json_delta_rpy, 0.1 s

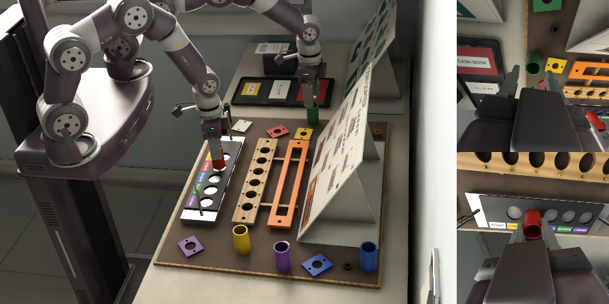R 343 32 98, 0 0 -100, 26 -97 0, 35. L 569 304 105, 0 0 -100, -12 -99 0, 54. Base. Camera 804 -1191 1071, -26 75 -60, 96 24 -12

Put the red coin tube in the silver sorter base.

{"right": {"position": {"x": -0.1, "y": 0.1, "z": -3.2}, "rotation": {"roll": 0.2, "pitch": -0.1, "yaw": 0.0}, "grip": 0.32}}
